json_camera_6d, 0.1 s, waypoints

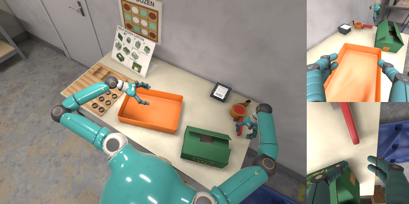R 562 196 1077, -8 66 75, 81 48 -33, 46, tips 0 -32 145, 12 31 147, -12 31 147. L -38 -42 1060, 82 28 50, 0 88 -48, 95, tips 0 57 145, 12 -56 146, -12 -56 146. Base. Camera 1117, -1 -56 -83
{"right": {"position": [0.562, 0.196, 1.077], "rotation": [0.575, -0.584, 0.573, 0.814, 0.477, -0.331], "gripper": 0.046, "thumb": [0.000, -0.032, 0.145], "index": [0.012, 0.031, 0.147], "middle": [-0.012, 0.031, 0.147]}, "left": {"position": [-0.038, -0.042, 1.060], "rotation": [0.572, -0.395, -0.719, -0.004, 0.875, -0.483], "gripper": 0.095, "thumb": [0.000, 0.057, 0.145], "index": [0.012, -0.056, 0.146], "middle": [-0.012, -0.056, 0.146]}, "base": [0.000, 0.000, 0.000]}

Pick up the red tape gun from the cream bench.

{"right": {"position": [0.563, 0.197, 1.077], "rotation": [0.575, -0.583, 0.574, 0.814, 0.477, -0.330], "gripper": 0.047, "thumb": [0.000, -0.032, 0.146], "index": [0.012, 0.031, 0.147], "middle": [-0.012, 0.031, 0.147]}, "left": {"position": [-0.037, -0.042, 1.060], "rotation": [0.573, -0.394, -0.719, -0.004, 0.876, -0.483], "gripper": 0.096, "thumb": [0.000, 0.056, 0.145], "index": [0.012, -0.056, 0.146], "middle": [-0.012, -0.056, 0.146]}, "base": [0.041, -0.073, 0.124]}
